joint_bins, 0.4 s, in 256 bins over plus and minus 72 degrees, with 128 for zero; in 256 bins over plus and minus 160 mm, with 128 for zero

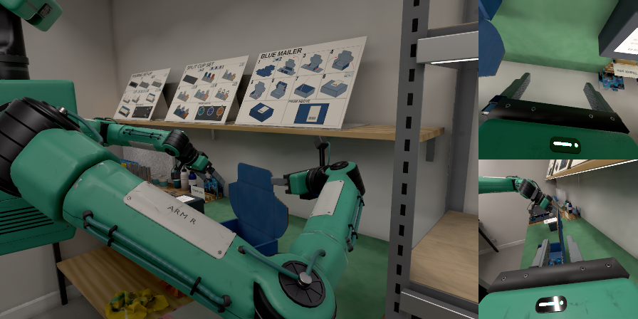R joints 48 44 -44 89 133 -63 107, 627 -145 255, 0 99 -16, 100 1 2, 34. L joints 77 54 -88 120 37 -75 80, 627 252 179, 67 8 -74, -12 99 0, 109. Torso joints 659. Base. Camera 73 -781 473, 54 82 -19, 83 -56 -3

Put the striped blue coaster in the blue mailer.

128 128 128 128 128 128 128 80 124 143 127 115 119 152 121 254 127 128 128 128
